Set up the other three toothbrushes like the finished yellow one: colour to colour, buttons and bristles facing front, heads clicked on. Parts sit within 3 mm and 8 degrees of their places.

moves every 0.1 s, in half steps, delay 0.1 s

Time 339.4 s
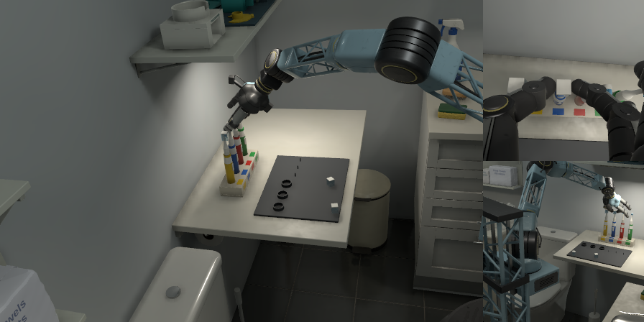C531 R472681609435573520526496596018t500478676i530596676m500519678r470594676e582595506

Rt500496500m500504500
Ri500514493r500515492
Ri500520488m500502500r500520489
Ri500519488
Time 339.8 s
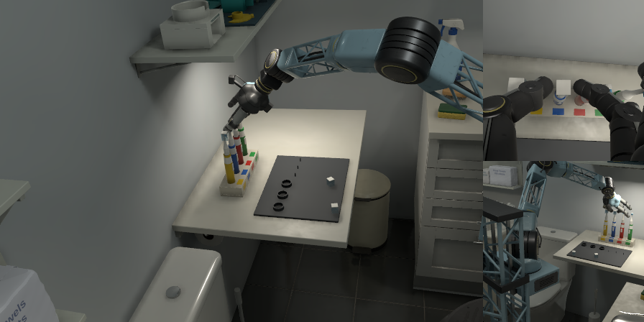C531 R472681609435573520526496596026t500474676i530603672m500523678r470602672e582595506

Ri500514490r500516489
Ri500510492r500511492
Ri500507494r500508493
Rr500504496
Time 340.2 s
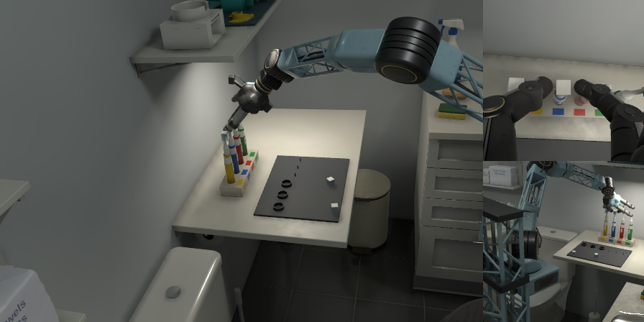C531 R472681609435573520526496596027t500474676i530621660m500524678r470622659e582595506

hold
hold
hold
R525500493t500497500m500502500r500501500
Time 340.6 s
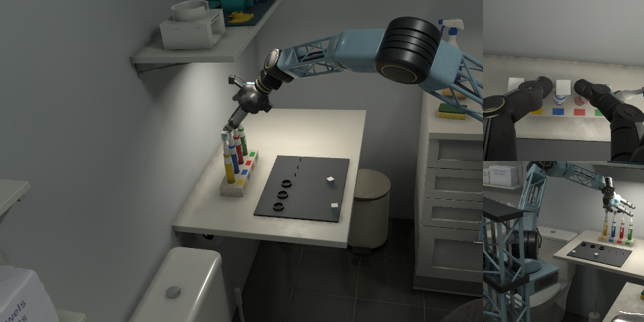C531 R472681609435573520526496596027t500474676i530624657m500524678r470624657e582595506

R551500488
R569504481500502500500t500498500e533462474
R575514479499506498500e532466467
R583532470499518498500e533470451
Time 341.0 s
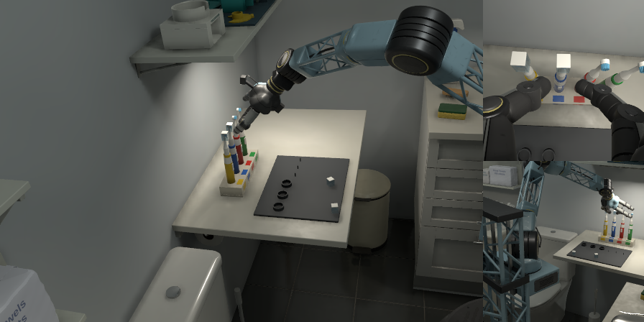C531 R483682606435573521527497596031t500472676i530624657m500526678r470625657e586589503

R596544467499530498500e534472437
R600554462499538498500e533482428
R600560462500542497500e527492425
R598562463500546497500e523500423
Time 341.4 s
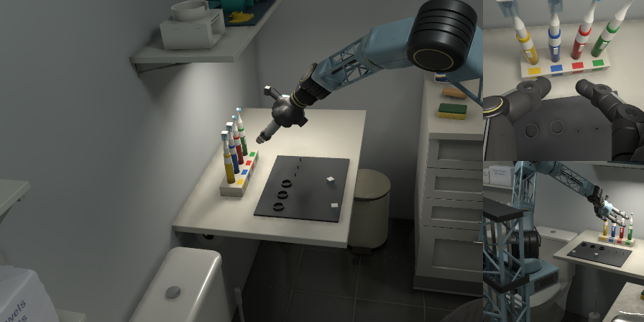C531 R503691599441573534547497588031t500472676i530624657m500526678r470625657e594583491

R597560462499550498500e519504427
R596562463499550498500e518506435
R596562463500548497500e520500451
R598562463500546497500e521494468
